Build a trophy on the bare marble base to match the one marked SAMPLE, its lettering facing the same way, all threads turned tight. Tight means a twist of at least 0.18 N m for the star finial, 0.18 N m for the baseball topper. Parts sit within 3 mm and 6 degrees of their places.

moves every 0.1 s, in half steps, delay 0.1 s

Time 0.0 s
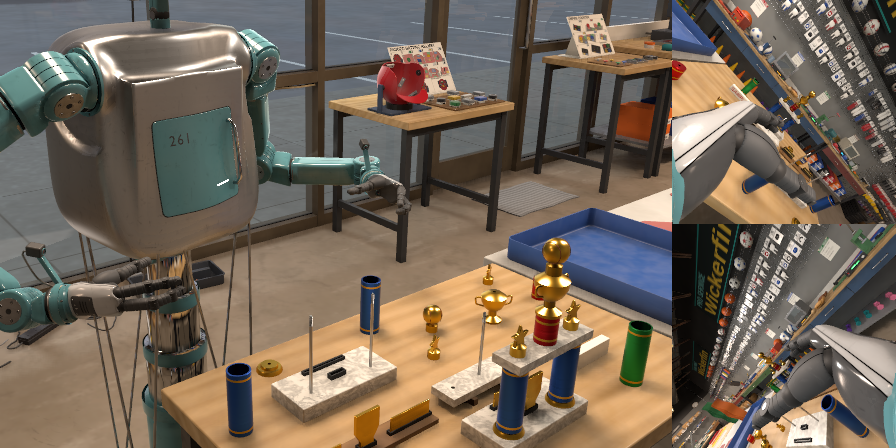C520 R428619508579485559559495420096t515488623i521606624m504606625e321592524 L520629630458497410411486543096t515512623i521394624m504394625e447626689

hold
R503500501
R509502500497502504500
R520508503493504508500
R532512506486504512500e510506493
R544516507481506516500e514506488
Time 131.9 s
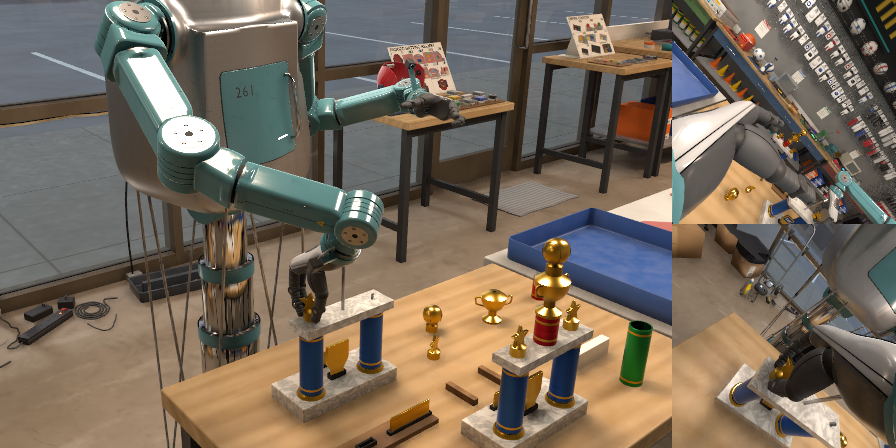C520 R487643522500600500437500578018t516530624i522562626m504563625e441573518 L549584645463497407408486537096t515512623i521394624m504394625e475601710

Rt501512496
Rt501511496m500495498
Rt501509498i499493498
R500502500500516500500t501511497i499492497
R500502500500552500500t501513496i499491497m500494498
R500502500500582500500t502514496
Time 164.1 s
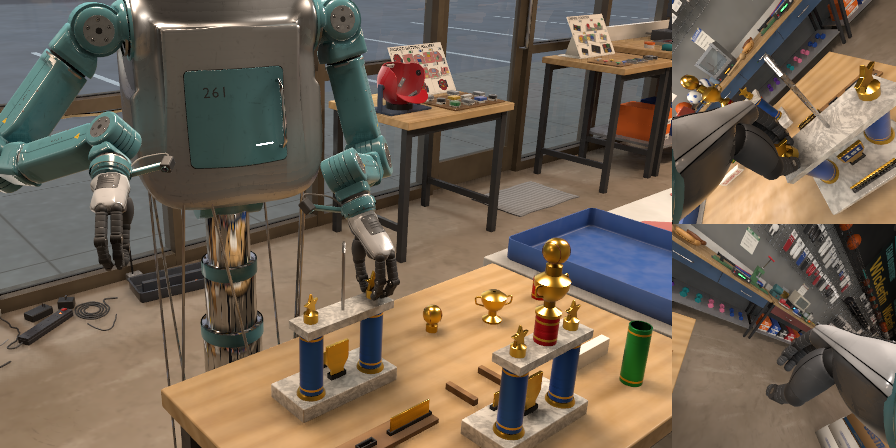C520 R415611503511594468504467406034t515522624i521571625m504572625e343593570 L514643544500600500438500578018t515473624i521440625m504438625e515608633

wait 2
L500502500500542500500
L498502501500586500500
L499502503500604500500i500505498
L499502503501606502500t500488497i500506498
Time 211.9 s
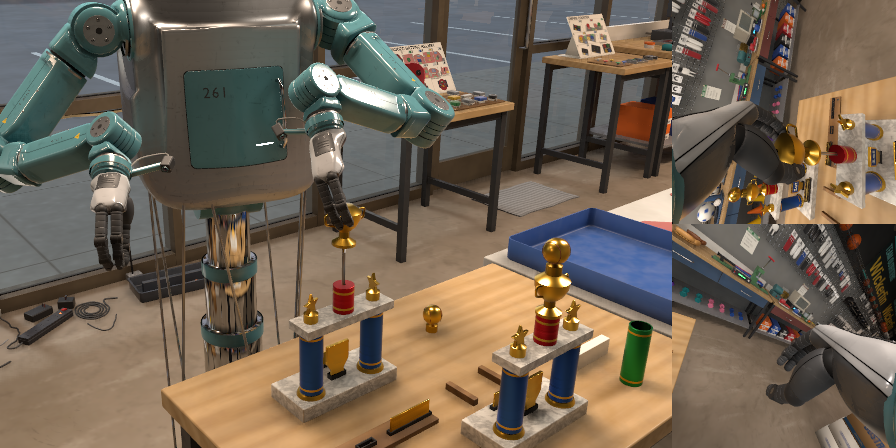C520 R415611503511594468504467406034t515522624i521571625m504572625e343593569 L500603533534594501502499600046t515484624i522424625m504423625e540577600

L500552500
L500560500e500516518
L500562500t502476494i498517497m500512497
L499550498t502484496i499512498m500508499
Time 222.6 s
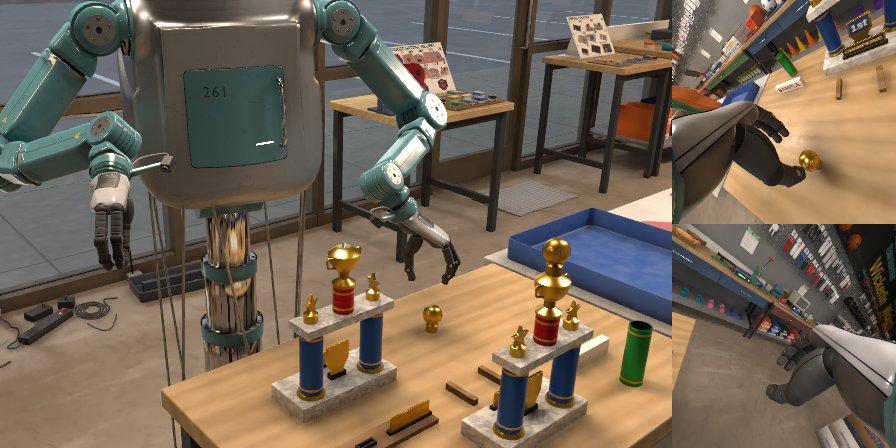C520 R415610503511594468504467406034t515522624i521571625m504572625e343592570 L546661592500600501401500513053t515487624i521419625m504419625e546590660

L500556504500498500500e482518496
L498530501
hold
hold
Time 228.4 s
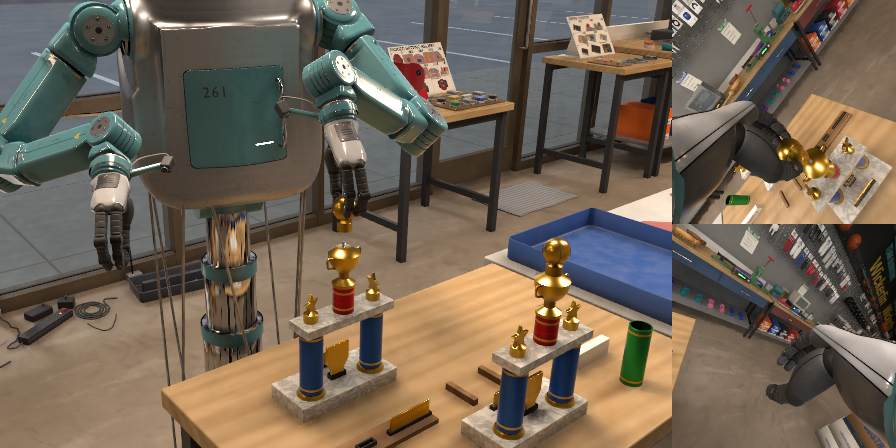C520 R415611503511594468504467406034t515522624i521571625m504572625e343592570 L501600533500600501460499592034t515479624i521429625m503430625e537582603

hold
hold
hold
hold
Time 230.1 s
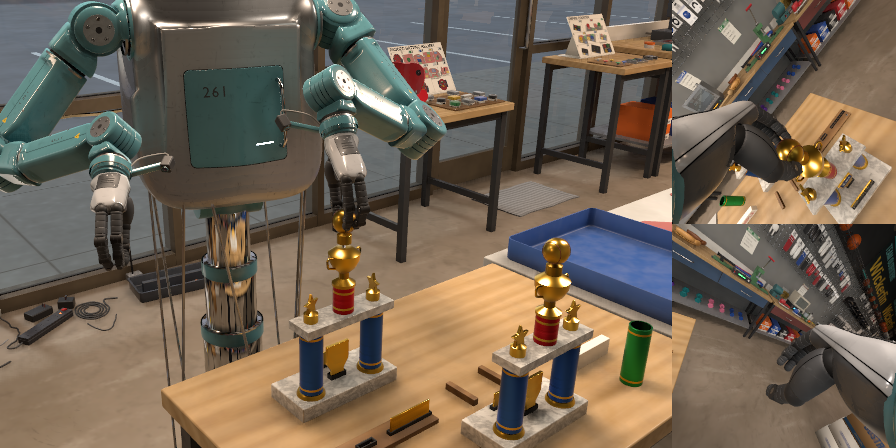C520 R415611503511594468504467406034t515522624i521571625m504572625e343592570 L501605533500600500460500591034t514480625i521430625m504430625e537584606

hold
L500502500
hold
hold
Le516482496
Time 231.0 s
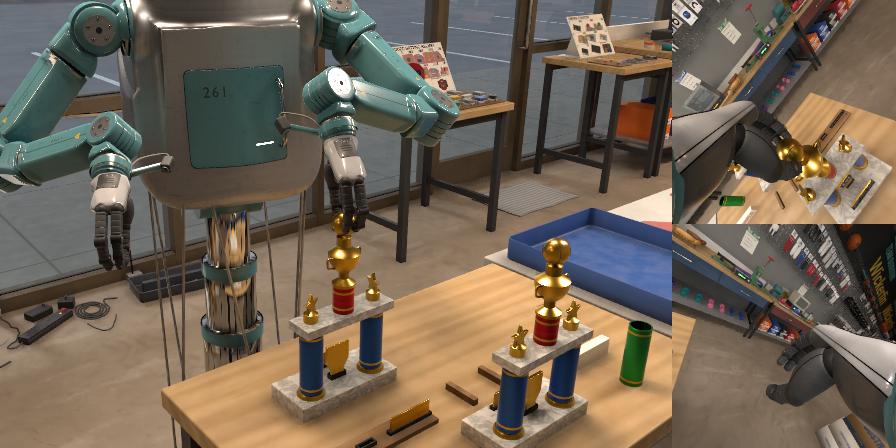C520 R415611503511594468504467406034t515522624i521571625m504572625e343592570 L501605533500600500460500591035t514479624i522429625m504429626e543577604

Le530430484
Le523430484
Le519426484
Le513426482
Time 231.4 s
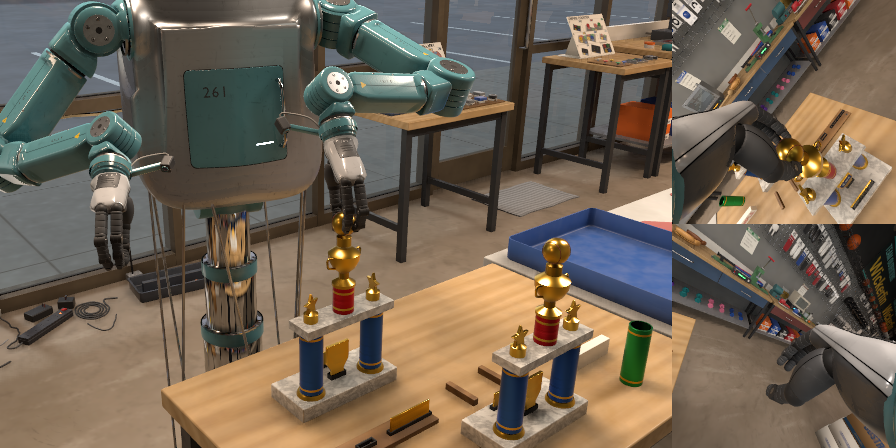C520 R415610503511594468504467406034t515522624i521571625m504572625e343592570 L501605533500600500460500591035t514479624i521429625m504429625e550562600

Le510426484
Le502428483
Le498450488
hold
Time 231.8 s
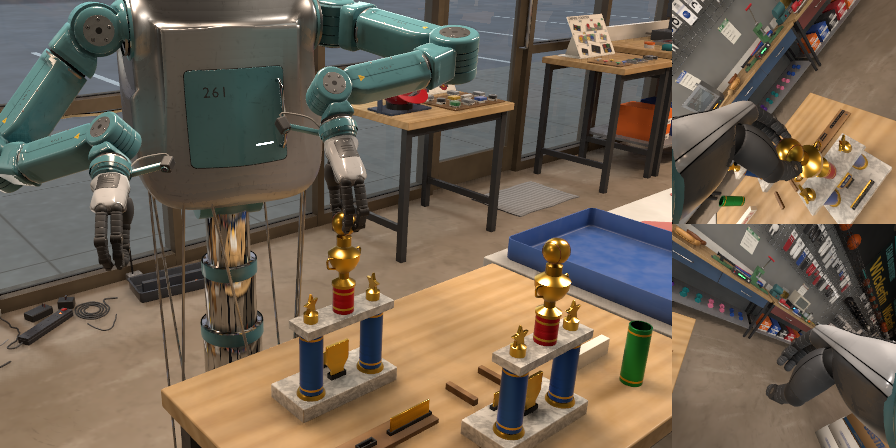C520 R415611503511594468504467406034t515522624i521571625m504572625e343592570 L501605533500600500460500591035t515479624i521429625m504430625e552546597

hold
L500500500500506500500
L500502500500542500500
L500502500500582500500e541482549
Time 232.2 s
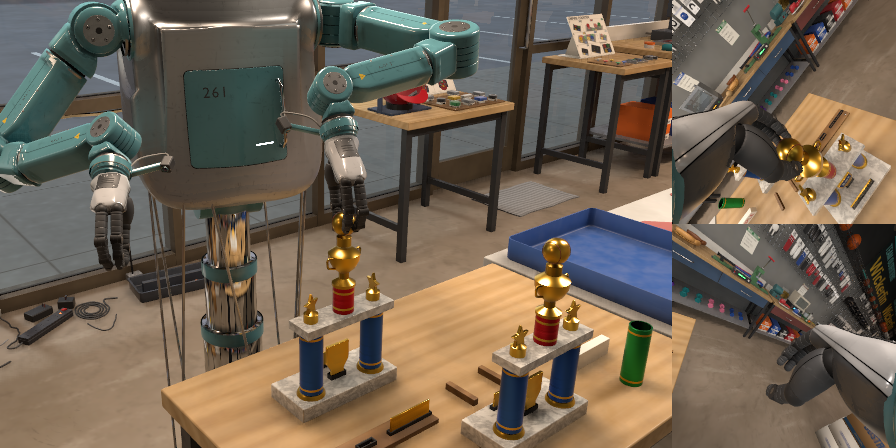C520 R415611503511594468504467406034t515522624i521571625m504572625e343592570 L501605533500600500465499594035t515479624i521429625m504430625e552543596

L499502503500602500500
L499502503500602500500e524462533
L499502503498588501500
L501502502498572501500
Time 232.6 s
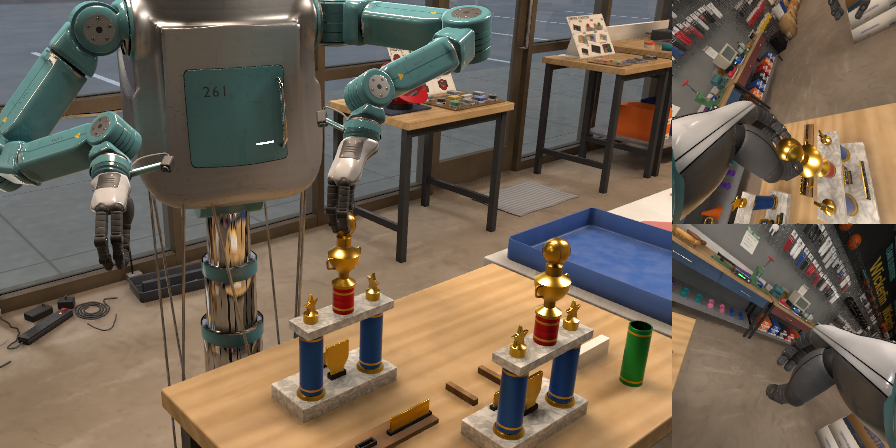C520 R415610503511594468504467406034t515522624i521571625m504572625e343592570 L501605534501600501534499594034t515479624i521429625m504430625e559537605

L501502502500564500500
L500502500500564500500
L500500500500566500500e498544496
L500500500501568502500e492572493
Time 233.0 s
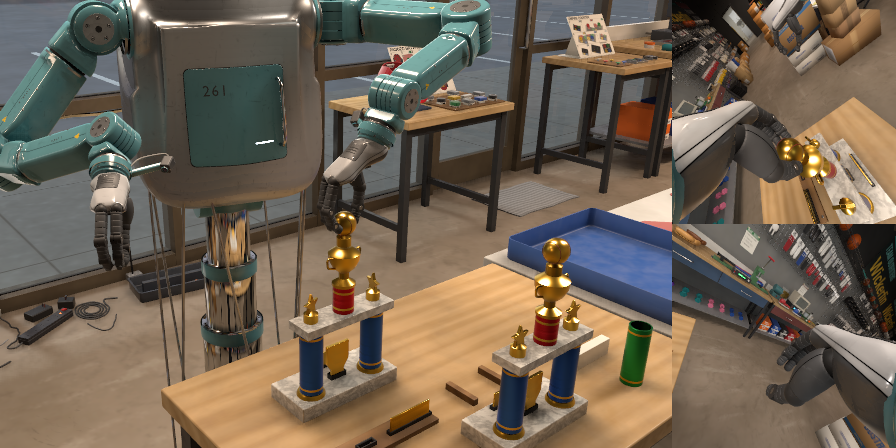C520 R415611503511594468504467406034t515522624i521571625m504572625e343592570 L501605534501600500574499567034t516479624i521429625m504430625e558535605

L501502502501578502500
L501502502500592500500
L501502502500602500500
L501500502500606500500
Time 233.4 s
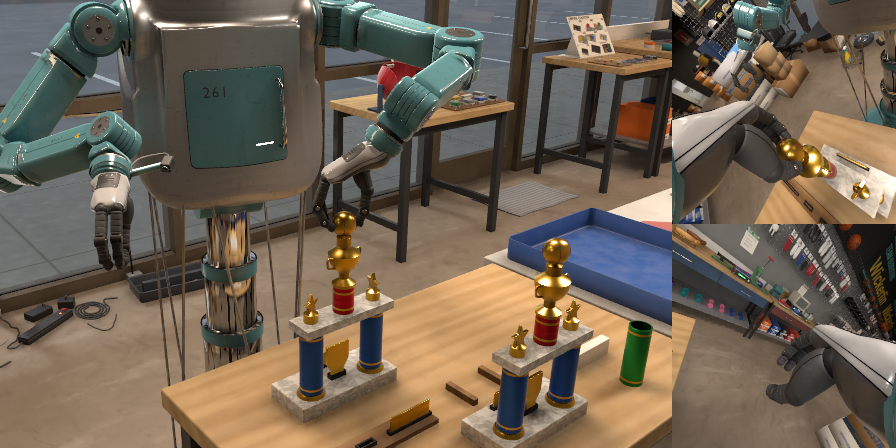C520 R415610503511594468504467406034t515522624i521571625m504572625e343592570 L501605534500600500599500512034t515479624i521429625m504430625e554546599

L500500500500606500500
L500502500500604500500e411488429
L500500500499604498500
L500500500499604498500
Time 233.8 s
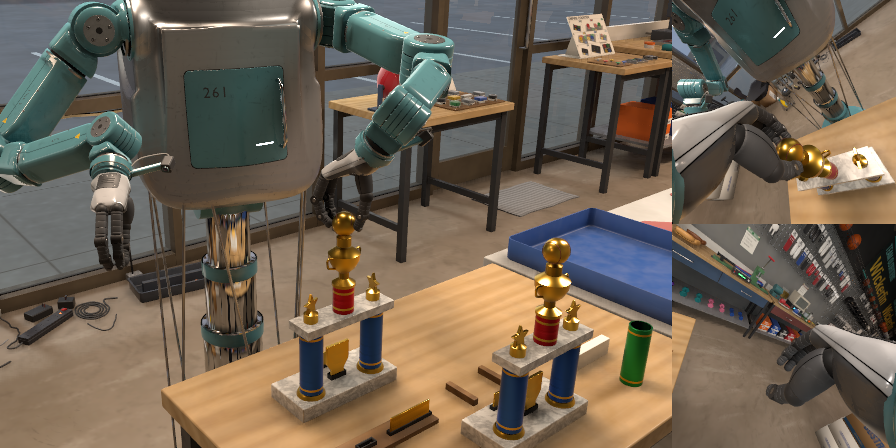C520 R415611503511594468504467406034t515522624i521571625m504572625e343593570 L501605534499600499579501439034t516479624i521429625m504430625e538548584

L500500500501604497500e410486456
L500500500500606496500
L500500500498606496500
L502500499499604498500
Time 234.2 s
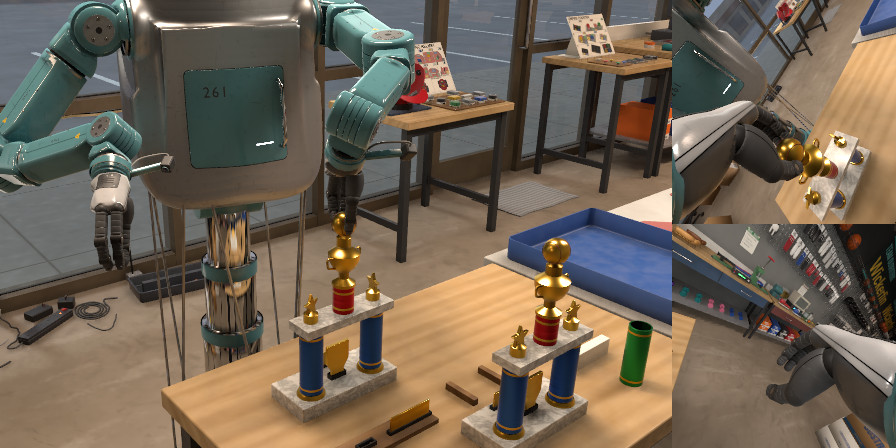C520 R415611503511594468504467406034t515522624i521571625m504572625e343592570 L501605534499600500513500401034t516479624i521429625m504430625e520545575

L502500499501578497500
L500500500501536497500
L500500500499510498500
hold
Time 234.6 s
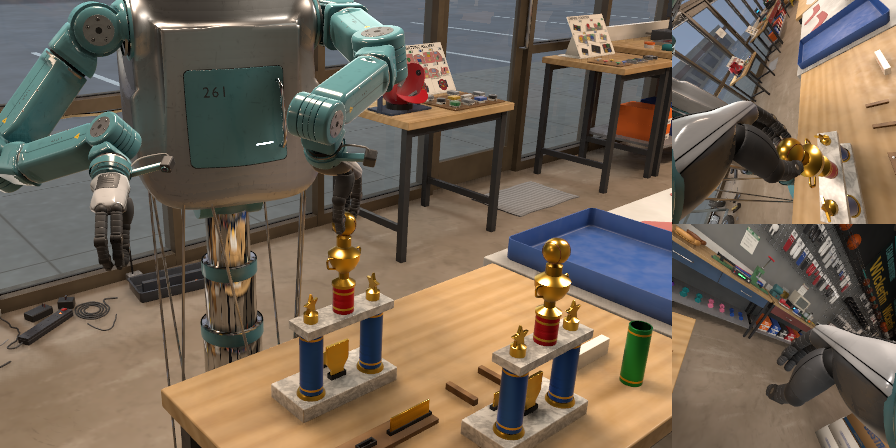C520 R415611503511594468504467406034t515522624i521571625m504572625e343592570 L501605534499600500469500405034t516479624i521429625m504430625e516543573

Lt499483496i499511498
L500500500499498498500t499492499i500505499m500503499
L500500500500496500500t500501500i500499500m500499500
L500500500500494500500
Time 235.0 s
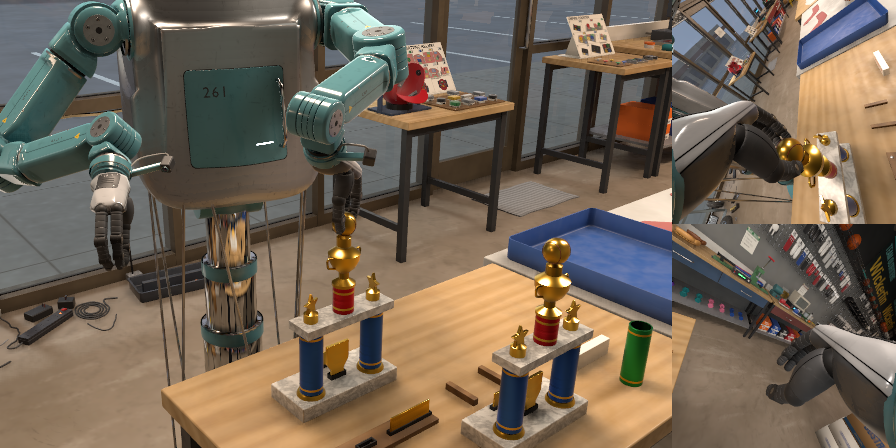C520 R415611503511594468504467406034t515522624i521571625m504572625e343592570 L501605534500600500470499405035t516480624i521429625m504430625e516543573

L500500500500490500500t500502500i500498500m500498500
L500500500500484500500t500502500i500498500m500498500
L500500500500478500500t501503500i500497500m500497500
L500500500500452500500t500504500i500496500m500494500
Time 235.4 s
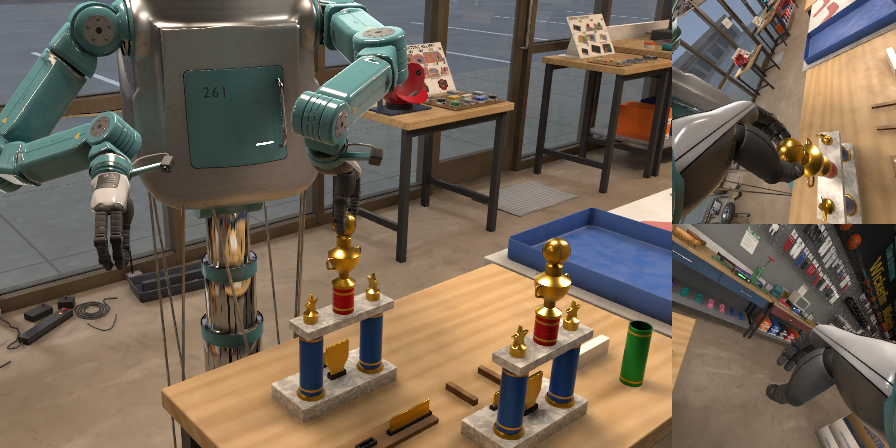C520 R415611503511594468504467406034t515522624i521571625m504572625e343592570 L501605534500600500479499402040t516482624i521426625m504427626e516544574

L501500502500418500500t499502500
L501502502500396500500e544510516
L502502499500390500500
L500500500501390502500
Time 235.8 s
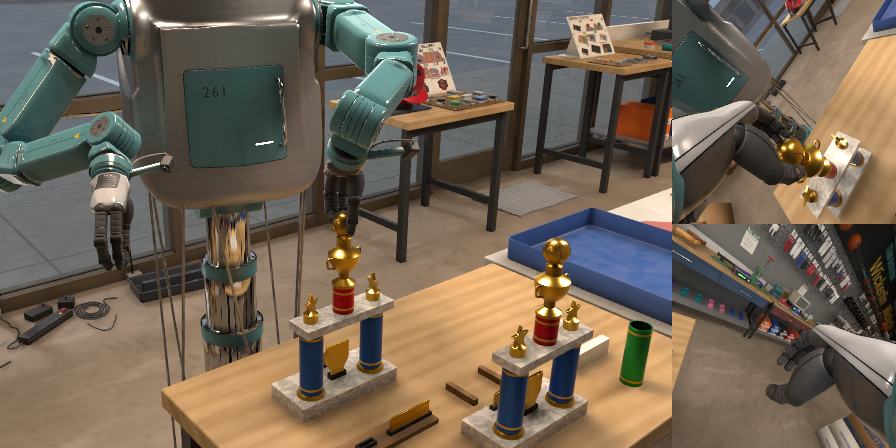C520 R415610503511594468504467406034t515522624i521571625m504572625e343592570 L501606534501600499540499408047t515485624i522423625m504422626e521546575

L499500503501390502500e598512555
L500498500498390501500
L500500500498388501500
L498500501499388503500e587500581
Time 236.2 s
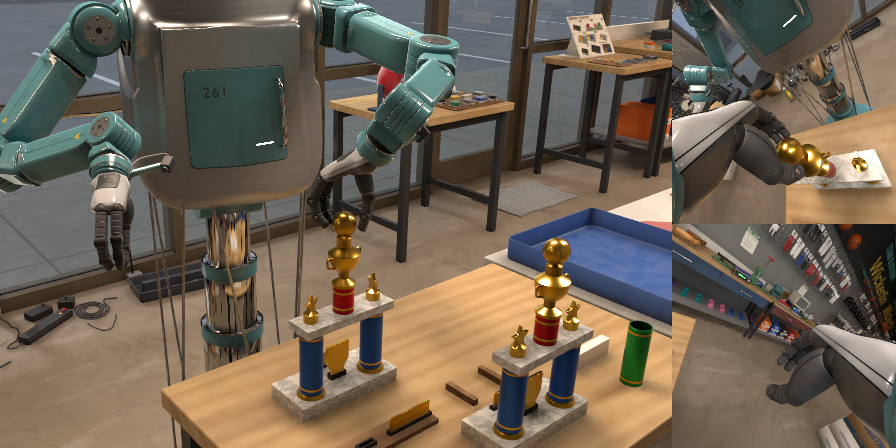C520 R415611503511594468504467406034t515522624i521571625m504572625e343592570 L501606534501600500594499467047t515485624i522423625m504422626e540548586

L498500501499390503500
L498498501499400503500e558472565
L498498501498412501500
L500500500498420501500
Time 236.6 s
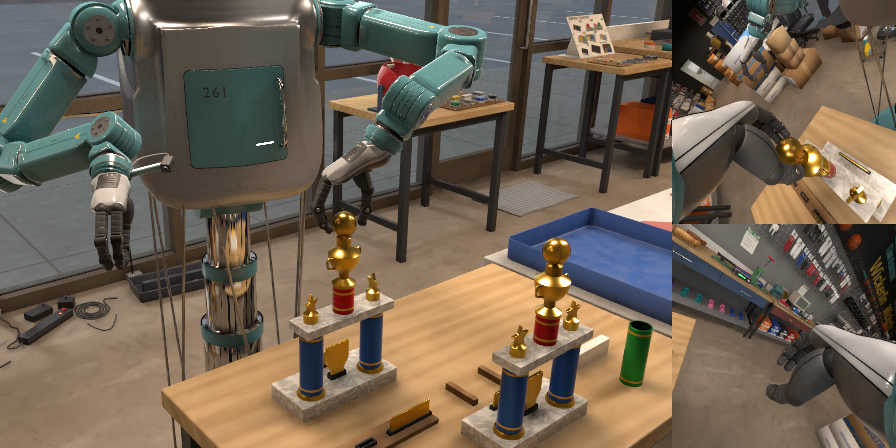C520 R415611503511594468504467406034t515522624i521571625m504572625e343592570 L501606534501600501590499543047t515485624i522423625m504422626e556546602

L497500499498426501500e517458520
L498500501499432503500
L498500501501434502500
L500500500500428500500
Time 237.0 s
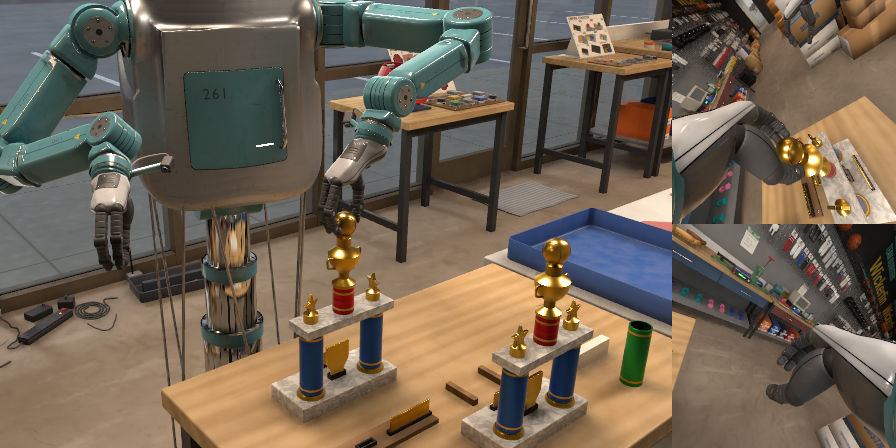C520 R415611503511594468504467406034t515522624i521571625m504572625e343593569 L501606534500600500556500583047t515485624i522423625m504422626e560538606

L499500498500418500500
L498498496498408501500e483522475
L500498496498398501500
L501498497498392501500e448522439
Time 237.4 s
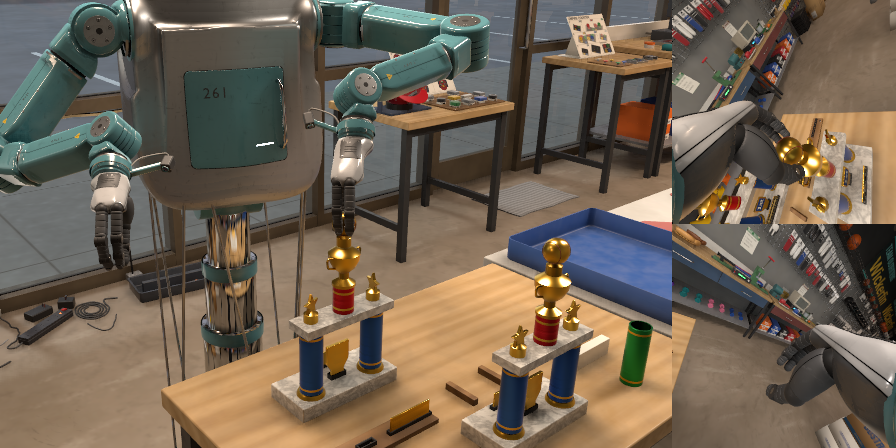C520 R415610503511594467504467406034t515522624i521571625m504572625e343593569 L501605534500600500496500600047t515485624i522423625m504422626e558541604

L501500497500388500500
L501500497501388497500
L501502502502388499500e423512434
L499502503502394499500e426480439
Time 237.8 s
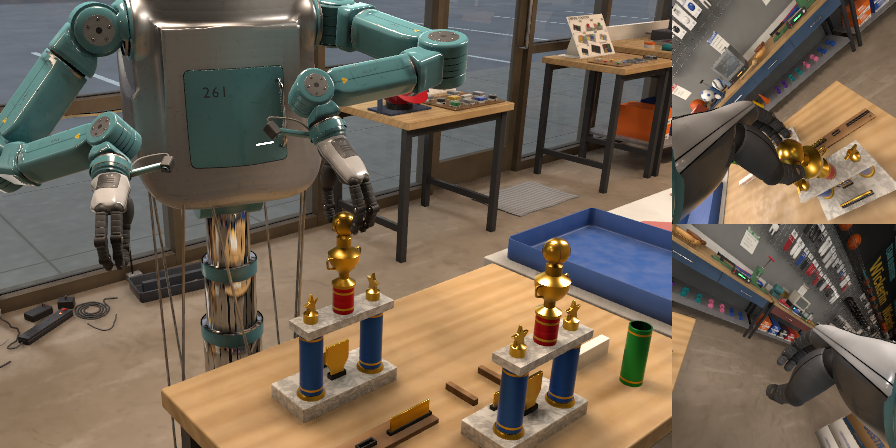C520 R415611503511594468504467406034t515522624i521571625m504572625e343592570 L501605533499600500424499565047t515485624i522423625m504422626e546547591

L499502503501422497500e440470454
L499502503501456497500e464476474
L501502502502480499500
hold
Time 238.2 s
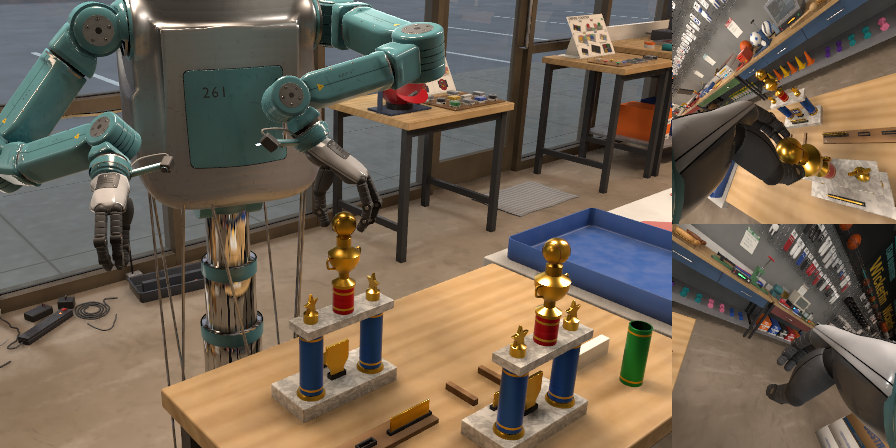C520 R415611503511594468504467406034t515522624i521571625m504572625e343592570 L501606533500600499402500522047t515485624i522423625m504422626e534543581

hold
hold
L500500500500504500500t500494500i500505500m500506500
L500500500500506500500
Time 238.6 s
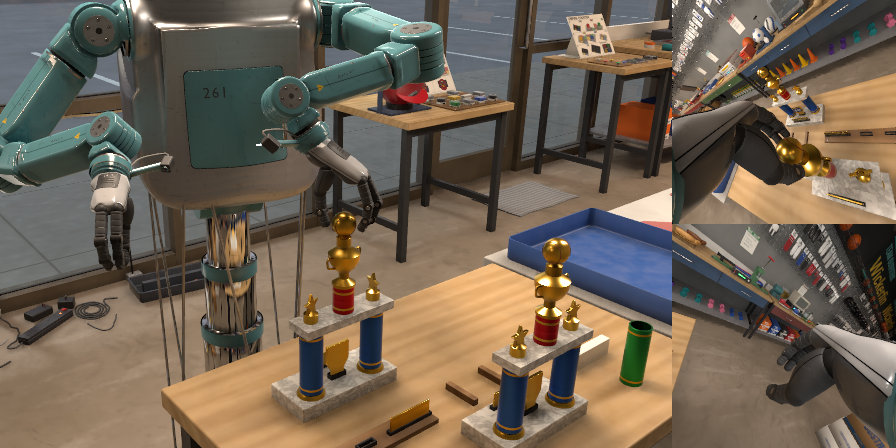C520 R415611503511594468504467406034t515522624i521571625m504572625e343593570 L501606534500600500402500521047t515485624i522423625m504422626e533543581

L500500500500508500500t500494500i500505500m500506500e503488501
L500500500500510500500t500501500i500505500m500506500e505480502
L500500500500518500500t500501500i499500500m500506500e505474502
L500500500500530500500m500506500
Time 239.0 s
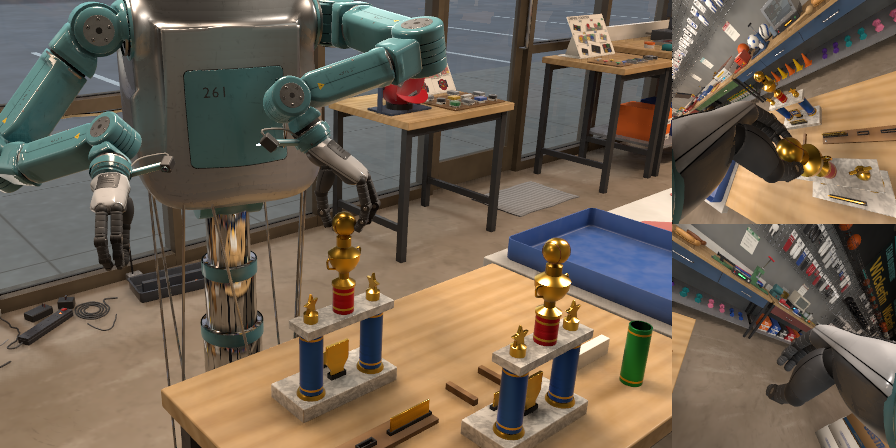C520 R415611503511594468504467406034t515522624i521571625m504572625e343592570 L501606534500600500404500528037t515481625i521428626m504429626e534540581

L499500498500560500500t500493499i500504499m501502499
L499500498501588502500t501487498i500508499m501503498
L498498501500600500500t500489498i500507499m501502498
L500498500500602500500t501489498m500504498
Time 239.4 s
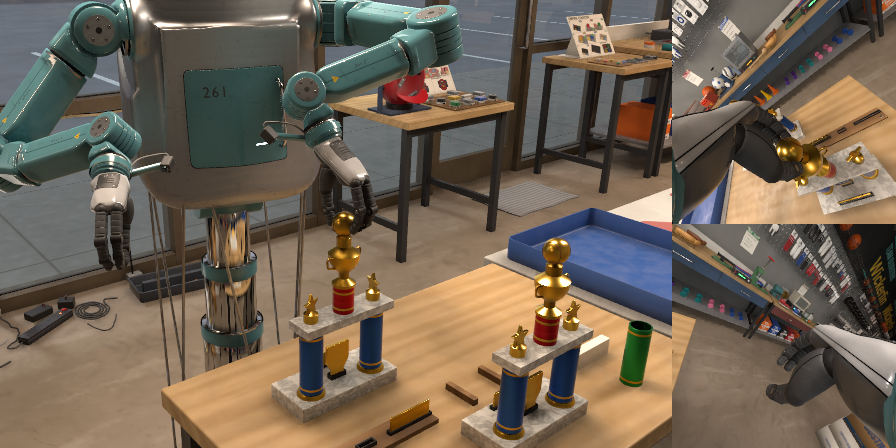C520 R415611503511594468504467406034t515522624i521571625m504572625e343592570 L501606533500600500429500571034t516480624i521429625m504431625e541536586

L500498500500604500500t500488498i500508498e562480563
L498498501500604500500t501487497i500509498m500505498
L498498501501602502500t501485497i499510498e539474550
L499498503501598502500t501485497m501506498
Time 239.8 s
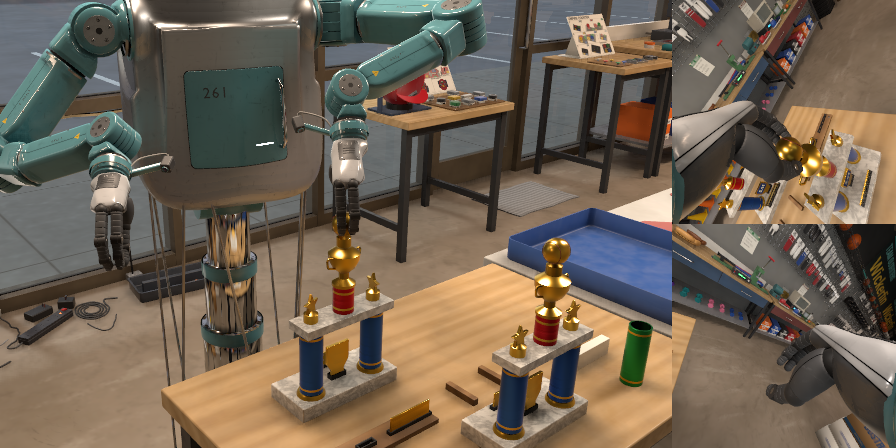C520 R415611503511594468504467406034t515522624i521571625m504572625e343593570 L501606534501600500499500600033t515478624i522429625m504431625e554532598

L498498501499580503500
L498498501501560502500i500511497
L498498501500550500500
L500498500500548500500e495496496
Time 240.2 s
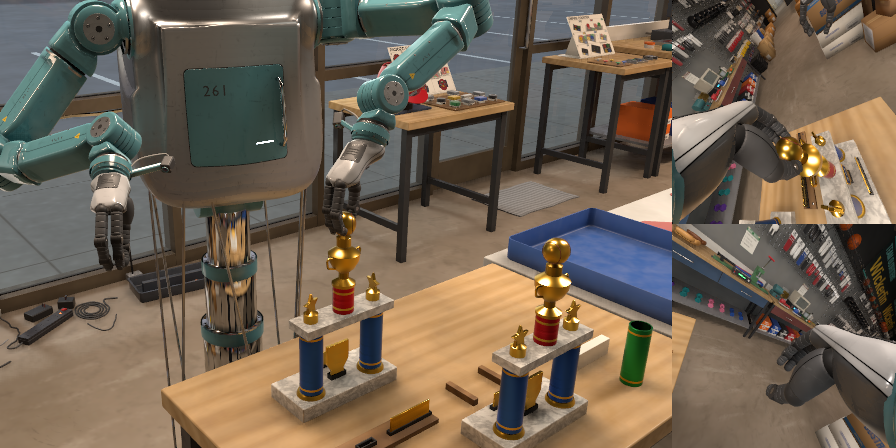C520 R415611503511594468504467406034t515522624i521571625m504572625e343592570 L501606534500600500551500586033t515478624i521429625m504430625e556525603

L500498500500552500500e509542504
L498496501500558500500e514578509
Re500498500 L500496500500562500500e506588503
L500498500498570501500e490582489
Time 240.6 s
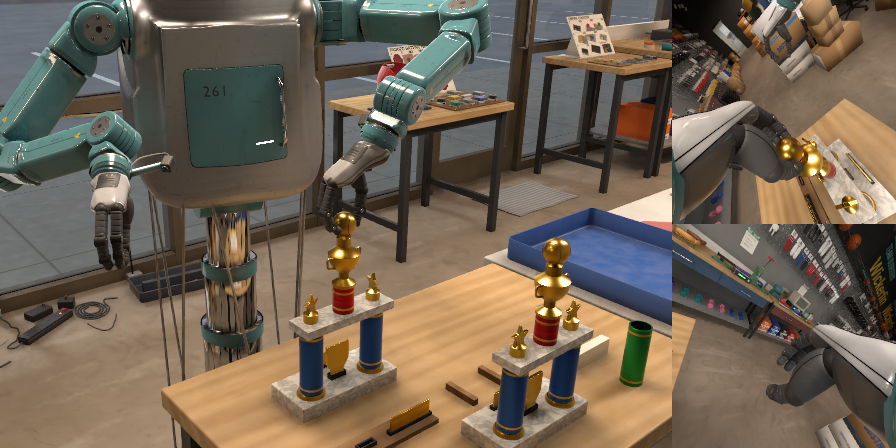C520 R415610503511594468504467406034t515522624i521571625m504572625e343592570 L501606534500600501581500559033t515479624i522430625m504431625e557533603

L499498503500586500500
L501498502500598500500
L501498502500604500500
L501496502499606498500
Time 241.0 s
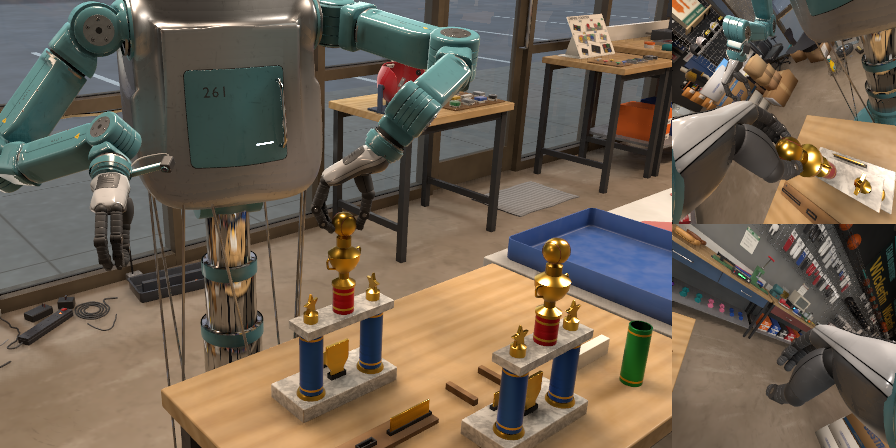C520 R415611503511594468504467406034t515522624i521571625m504572625e343592570 L501606534500600500600500498033t515478624i522429625m504431625e551546596

L501496502499606498500e414492430
L501496502500604500500
L501496502499604498500e408484444
L501496502499604498500
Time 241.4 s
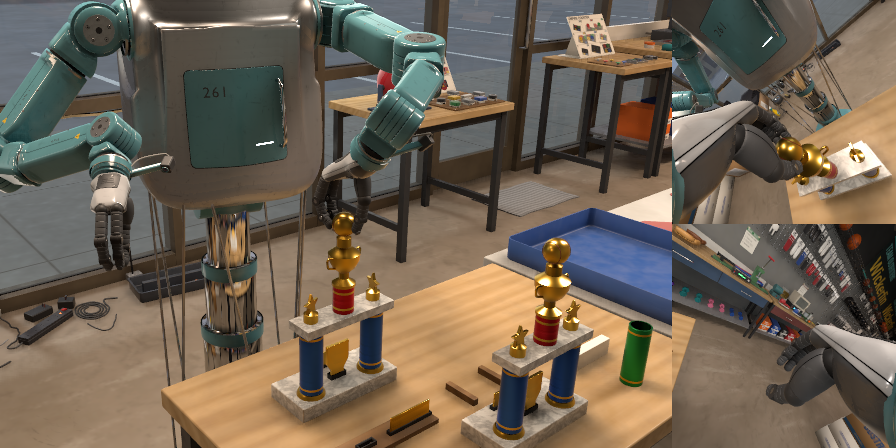C520 R415611503511594468504467406034t515522624i521571625m504572625e343592570 L501606534499600500570501428033t515479624i522430625m504431625e534547582

L501496502499604498500t502484497i499510498
L503496501500604496500
L503496501500604496500
L503496501498590496500
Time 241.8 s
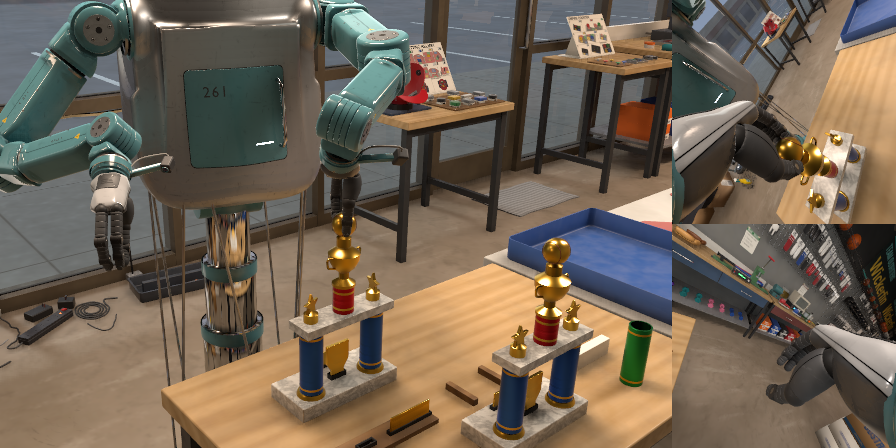C520 R415611503511594468504467406034t515522624i521571625m504572625e343592570 L501606534499600500500500400033t517479624i521430625m504431625e518545574

L503496501499550498500
hold
hold
L502496499499498498500t500486497i500508498m500504499
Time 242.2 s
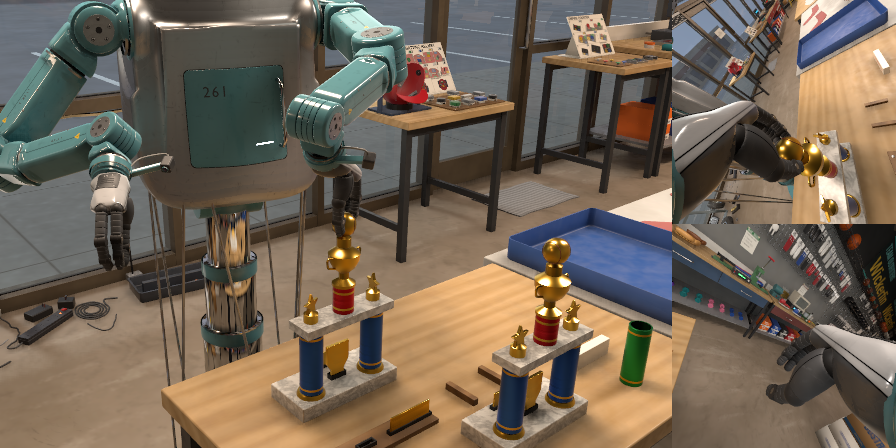C520 R415611503511594468504467406034t515522624i521571625m504572625e343592570 L501606534499600500469500405033t517479625i521430625m504431625e516544573

L502496499500496500500t500494499i500504499m500502499
L503496501500492500500t500501500i500499500m500500499
L501496502500488500500t501501500m500499500
L500496500500482500500t501501500i500498500m500498500
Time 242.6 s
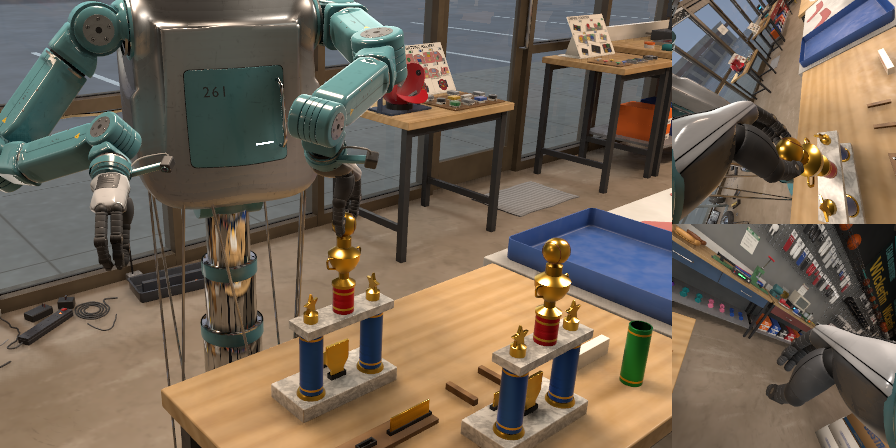C520 R415611503511594468504467406034t515522624i521571625m504572625e343592570 L501606534500600500473500404036t516481625i521429625m504430625e516544573

L500498500500470500500t501501500i500498500m500498500
L500500500500438500500t501504500i500496500m500495500e512504505
L500502500500406500500t500505500i500495500m500494500
L500502500500392500500t499503500
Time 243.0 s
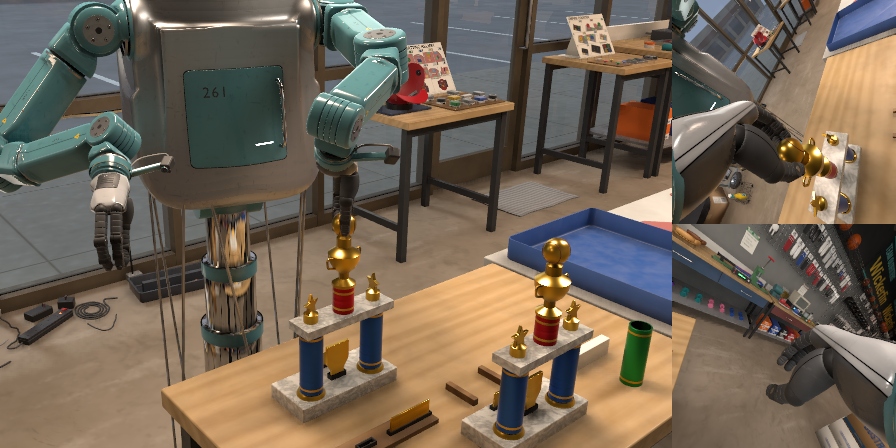C520 R415611503511594468504467406034t515522624i521571625m504572625e343592570 L501606534500600500508500400043t517483625i521425625m504426625e517544574

L501502502500390500500t498500500e578510534
L501500502500390500500
L498500501499390503500
L498500501499388503500e601506574
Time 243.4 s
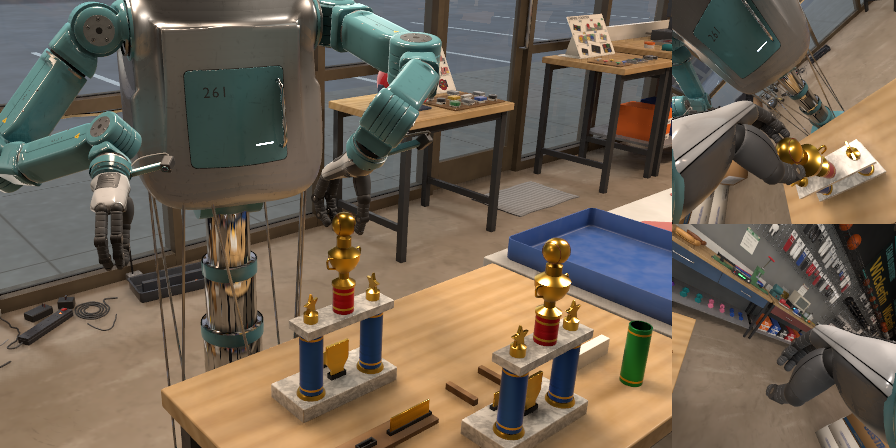C520 R415610503511594468504467406034t515522624i521571625m504572625e343592570 L501606534501600500578499438047t515485625i521422625m504422625e532547580

L500500500499388503500
L500500500499390503500e582486577
L498500501498392501500
L498500501498404501500e549466556
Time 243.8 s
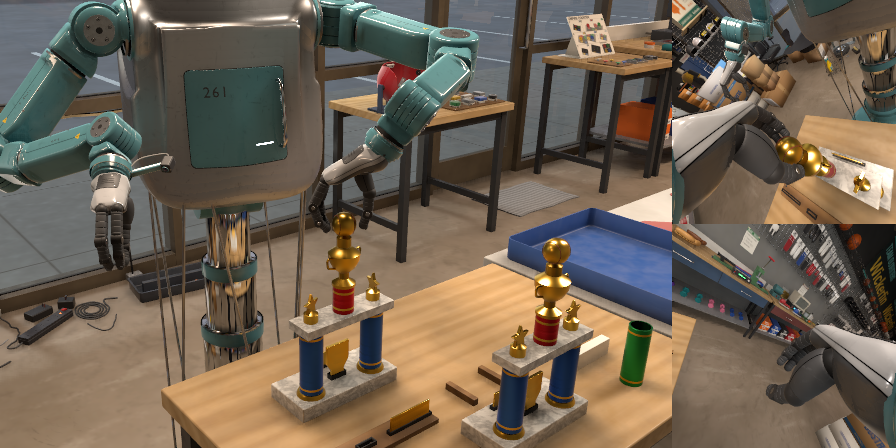C520 R415611503511594468504467406034t515522624i521571625m504572625e343592570 L501606534501600501599499516047t515484625i521422625m504422625e551546596

L498500501498418501500
L500500500498426501500
L498500501499432503500e507452510
L498500501499436503500
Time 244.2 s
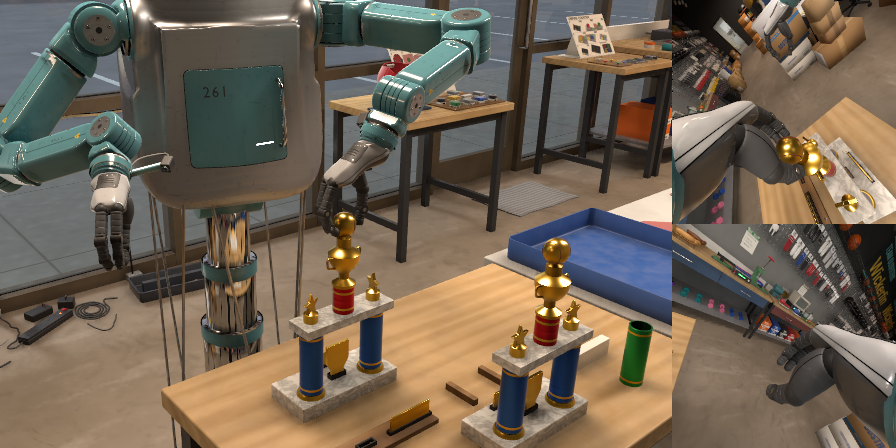C520 R415611503511594468504467406034t515522624i521571625m504572625e343592570 L501606534501600500572499570047t515484625i521422625m504422625e558539605

L498500501499436503500
L498500501500430500500
L499498498500420500500
L500498496498412501500e482524473
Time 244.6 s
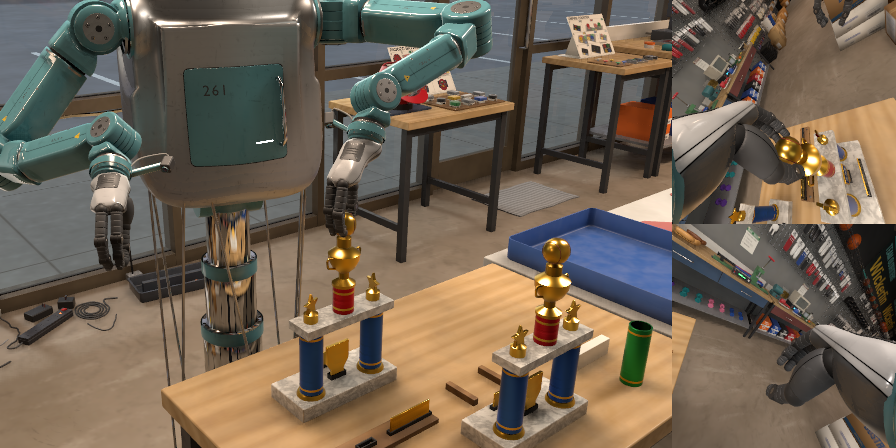C520 R415611503511594468504467406034t515522624i521571625m504572625e343592570 L501606534500600501530499596047t515484625i521422625m504422625e559535605

L501498497498402501500
L501498497500392500500
L499500498500388500500e437522431
L500502500499388498500
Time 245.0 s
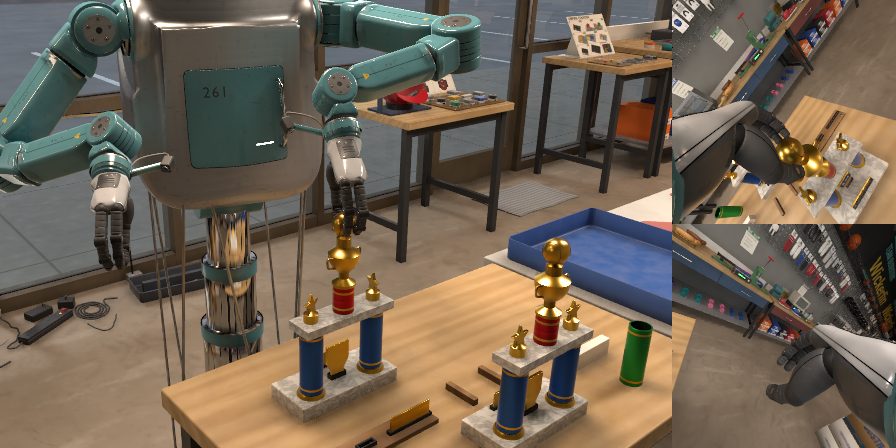C520 R415610503511594468504467406034t515522624i521571625m504572625e343592570 L501606533499600500457499590047t515484625i521422625m504422625e553541597

L500500500501388497500e421522435
L501500502504396498500e422496441
L499500503502436499500
L498500501502476499500
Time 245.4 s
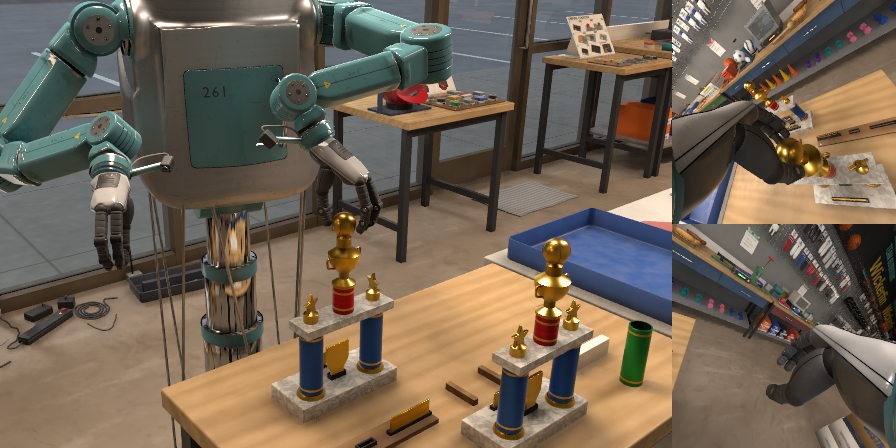C520 R415610503511594468504467406034t515522624i521571625m504572625e343592570 L501606533499600499406500535047t515484625i521422625m504422625e538543584

L501502502502496499500
hold
Lt500496500i500503500m500503500e499490498
L499500498500502500500t500494500i500505500m500505500
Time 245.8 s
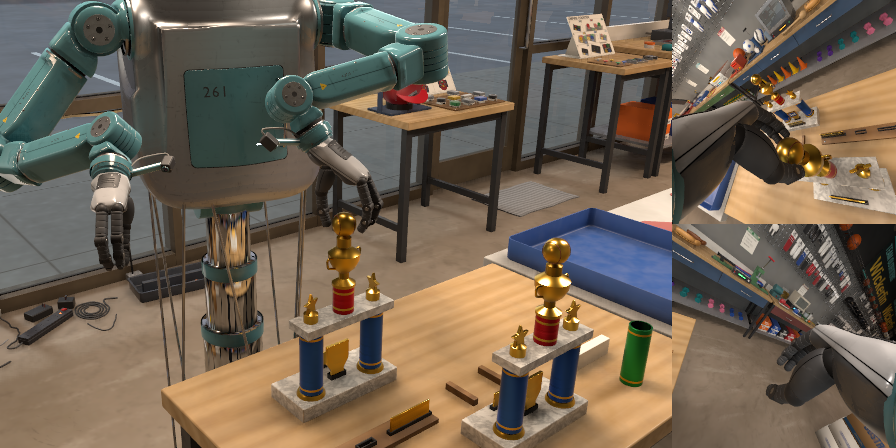C520 R415611503511594468504467406034t515522624i521571625m504572625e343592570 L501606534500600500405500531047t515484625i521422625m504422625e535543582

L498500501500504500500m500505500e502482499
L500500500500508500500t500495500i500505500m500505500e505480502
L502500499500512500500t500501500i500505500m500505500e503482501
L500500500500518500500i499500500m500505500
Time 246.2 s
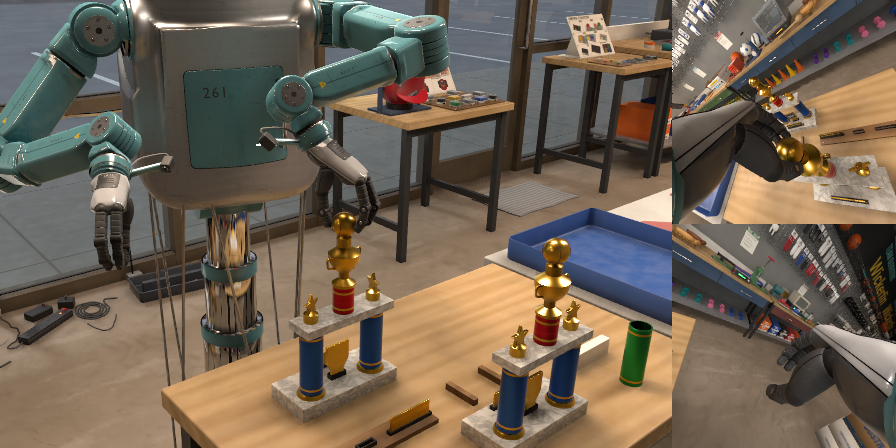C520 R415610503511594468504467406034t515522624i521571625m504572625e343593570 L501606533500600500406500535038t515480625i521427625m504428626e535540582

L500500500500530500500t500494499i500502500m500501500
L500500500500562500500t500486497i500505499m500501499
L500500500500592500500t500485497i500508498m500503498
L500498500500608500500m500504498
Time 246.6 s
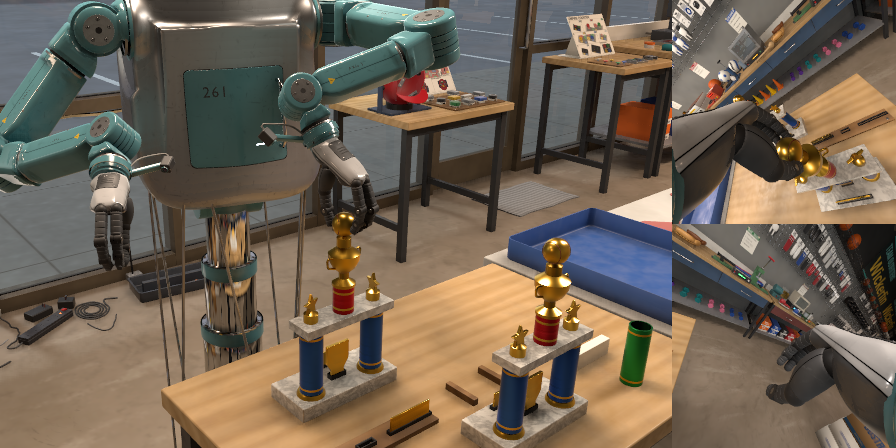C520 R415611503511594468504467406034t515522624i521571625m504572625e343592570 L501606533500600500424500565035t516479624i521428625m504429626e540537585

L500498500500612500500t500486497i499508498m501505498
L500496500500612500500t500485497i499509498m501506498e563478569
L500496500501608502500t500484496i499510498
Re500502500 L500498500499592503500i500510498e526468538
